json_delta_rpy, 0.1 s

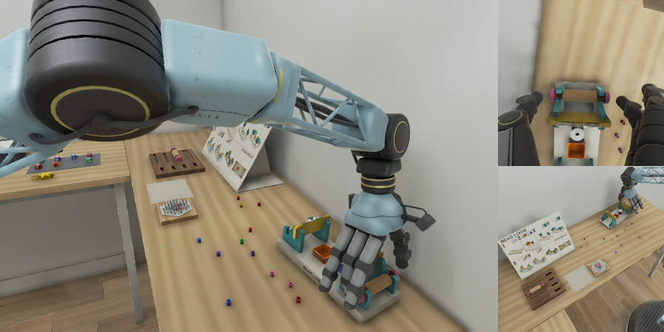R 796 -429 86, -2 -20 -98, -100 9 0, 136, tips 0 -82 176, 30 111 168, 0 77 178, -30 112 167. Base. Camera 283 -665 529, 56 73 -40, 80 -61 2

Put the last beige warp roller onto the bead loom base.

{"arm": {"position": {"x": 1.2, "y": 16.7, "z": 14.6}, "rotation": {"roll": 0.0, "pitch": 0.0, "yaw": 1.5}, "thumb": {"thumb_x": 0.0, "thumb_y": 1.4, "thumb_z": 0.3}, "index": {"index_x": 0.0, "index_y": 3.1, "index_z": -2.5}, "ring": {"ring_x": 0.0, "ring_y": 0.7, "ring_z": -1.2}}}
